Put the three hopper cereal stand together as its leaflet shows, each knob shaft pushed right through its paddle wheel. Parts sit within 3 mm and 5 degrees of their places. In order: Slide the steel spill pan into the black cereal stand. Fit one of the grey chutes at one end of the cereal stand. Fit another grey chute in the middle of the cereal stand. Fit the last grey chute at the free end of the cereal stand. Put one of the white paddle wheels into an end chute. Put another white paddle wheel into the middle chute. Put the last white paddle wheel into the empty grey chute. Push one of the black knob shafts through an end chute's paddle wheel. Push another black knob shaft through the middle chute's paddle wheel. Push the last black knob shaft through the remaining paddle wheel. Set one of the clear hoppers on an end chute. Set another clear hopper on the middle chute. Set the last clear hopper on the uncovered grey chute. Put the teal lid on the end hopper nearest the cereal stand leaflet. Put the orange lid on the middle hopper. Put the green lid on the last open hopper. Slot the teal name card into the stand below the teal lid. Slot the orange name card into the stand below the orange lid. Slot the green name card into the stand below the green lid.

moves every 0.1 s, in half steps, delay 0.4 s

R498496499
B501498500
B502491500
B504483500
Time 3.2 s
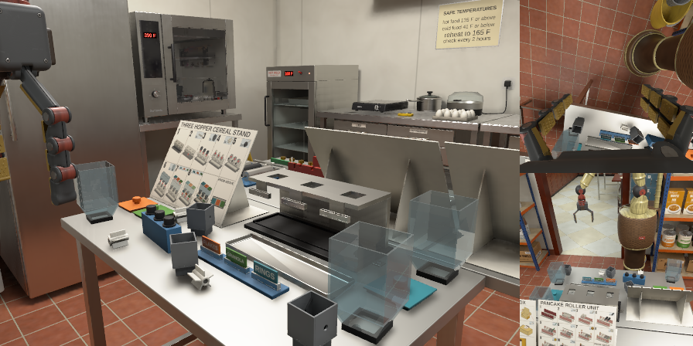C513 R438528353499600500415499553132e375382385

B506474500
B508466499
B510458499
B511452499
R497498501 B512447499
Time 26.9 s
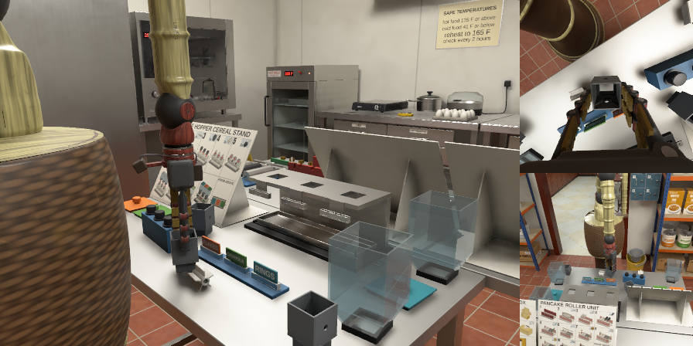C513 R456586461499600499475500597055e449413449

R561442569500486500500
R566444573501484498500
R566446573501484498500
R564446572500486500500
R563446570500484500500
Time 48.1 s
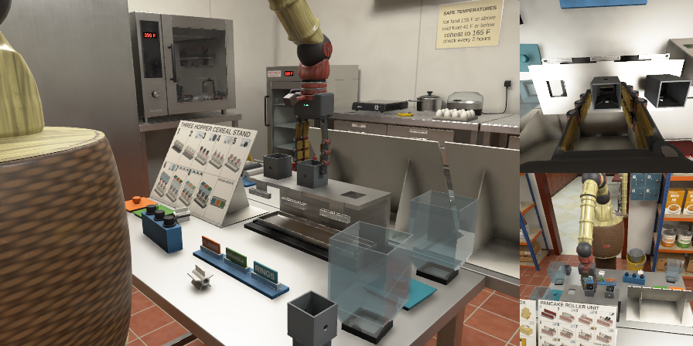C513 R532557502499600499432500574055e475418447

hold
hold
hold
R496496499500500500520
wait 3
R499496497
hold
hold
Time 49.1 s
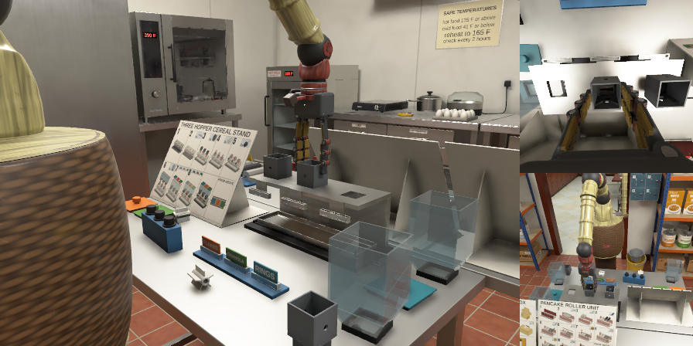C513 R532557502499600499432500574055e475418447

hold
hold
hold
R496490499
R496480499
R497462497
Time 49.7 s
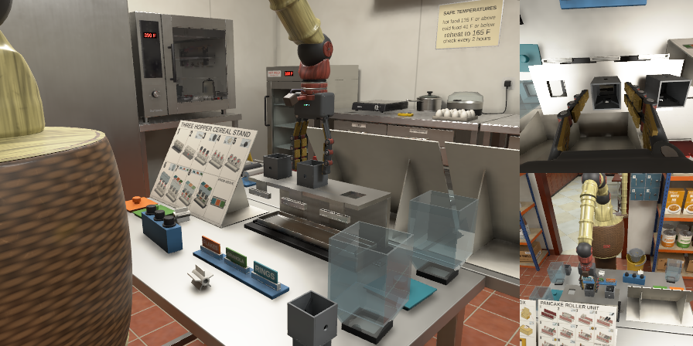C513 R532557502498600499432500574075e475418447

R497452490500500500505
R496454469
R490468444500498500500
R488482418500496500500
R487492401500494500500
R487502390
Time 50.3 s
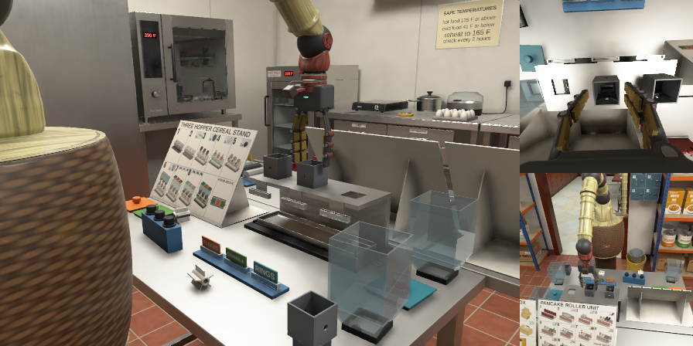C513 R532551501499600499432500574075e473413446

R485506389498496499500
R484508391498496499500
R485508394
R484510393497498501500
R484510393
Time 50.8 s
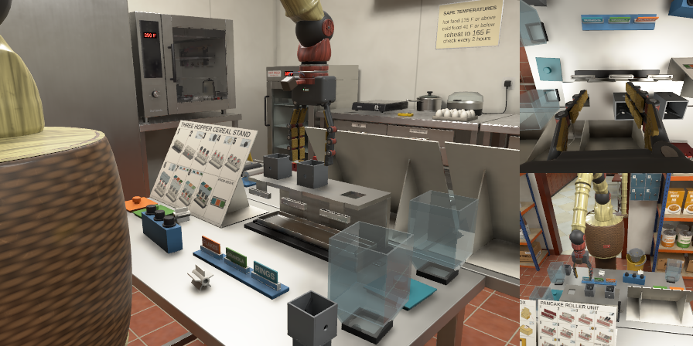C513 R529547480499600500430499571080e472403434

R484510393
R485508394
R484510391498502499500
R484510391
R484510393498504499500
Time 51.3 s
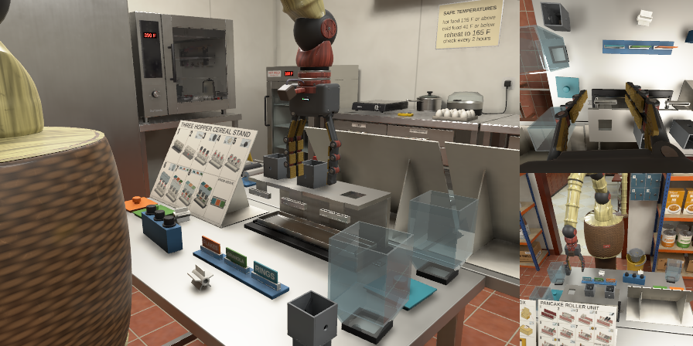C513 R525551452499600500428499570080e472397420

R485510394498504499500
R485510394498506499500
R486516398498506499500
R487534413498506499500
R490556431
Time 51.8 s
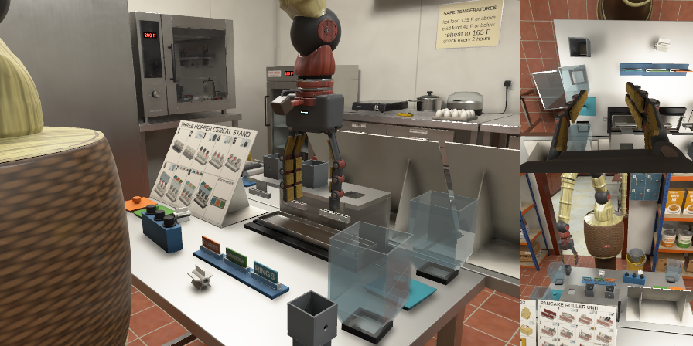C513 R522554424499600500429499571080e473394406

R492576449498504499500
R494586462
R494574475498502499500
R497550484
R496522492
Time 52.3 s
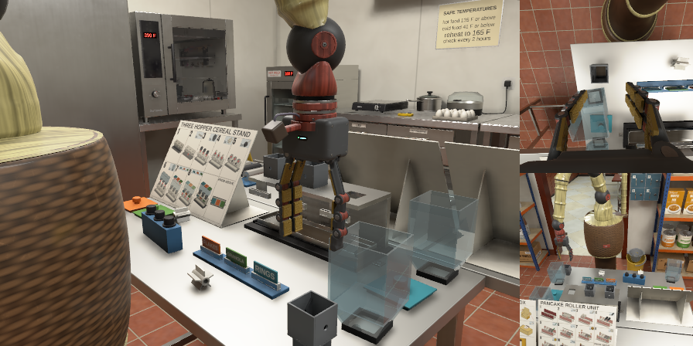C513 R519562400499600500433499574080e477397393

R497504497
hold
hold
hold
hold
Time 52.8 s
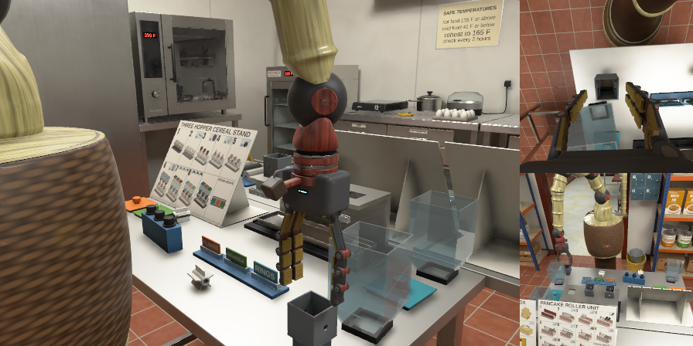C513 R518578394498600499434499575080e487409390

hold
R498498499
hold
hold
hold
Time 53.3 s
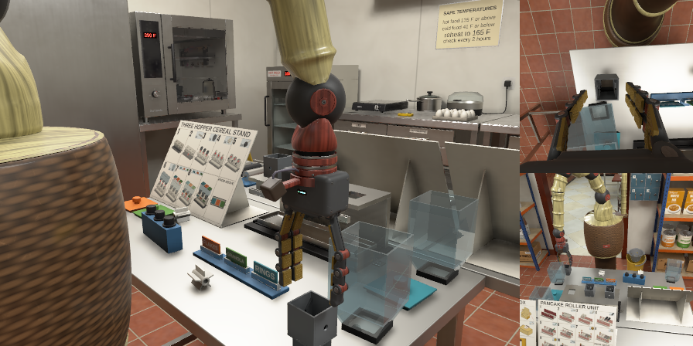C513 R518578394499600499434500575080e487409391

R497502501
R497510501500502500496
R497522501
R497528501
R497530501503500499500
R497528501
R496522499
R496514499
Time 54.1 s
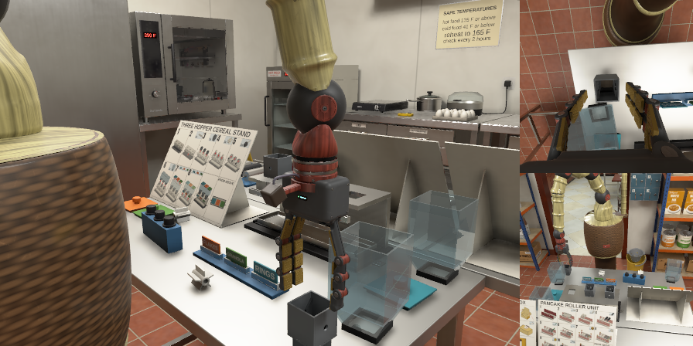C513 R518581394499600499434500575079e488412391

hold
hold
R498496499500500500470
hold
hold
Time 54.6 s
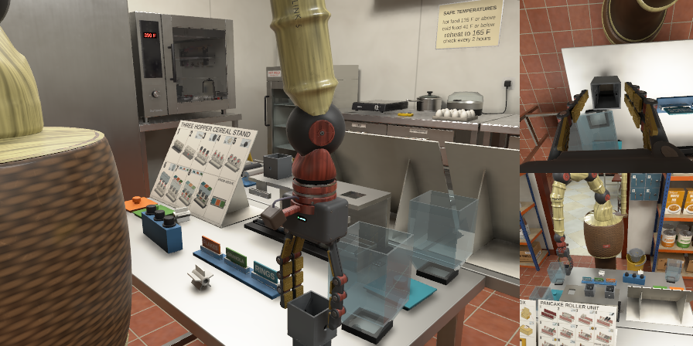C513 R518589394499600500434499575076e492418391

hold
hold
hold
hold
hold
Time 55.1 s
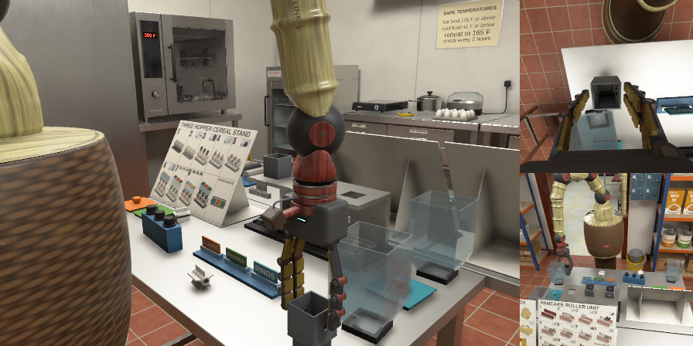C513 R518589394499600500434499575069e492418391

hold
hold
R498486499
R497472501
R497446501
